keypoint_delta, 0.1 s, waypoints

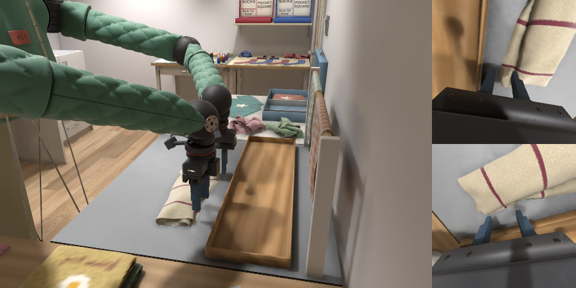R -43 449 740, -1 100 1, 30 -1 95, 50. L -3 456 926, 0 100 0, -98 0 22, 32. Base. Camera 494, 0 38 93, 100 1 0

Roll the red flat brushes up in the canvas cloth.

R496507500506499498503500498 L501500499 B500500500
